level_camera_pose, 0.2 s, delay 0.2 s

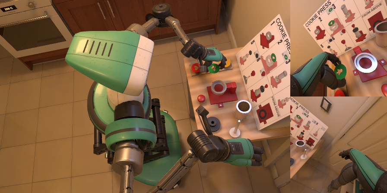R 126 844 200, 0 100 0, 100 0 10, 96, tips 15 -12 123, 21 106 124, 4 106 125, -13 107 122, -28 104 102. L 130 1119 676, 1 100 -1, -97 1 -25, 51, tips 15 -13 125, 24 -79 125, 6 -80 126, -10 -40 64, -21 -39 57. Base. Camera 1224, -16 88 44, 98 18 0
R532711300500600500600500510096t500500500i500500500m500500500r500500500l500500500 L533780419501600499403501475051t500500500i500500500m500500500r500500500l500500500 B500500500

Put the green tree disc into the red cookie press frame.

L533777413500600501429501430048t500498500m500501500
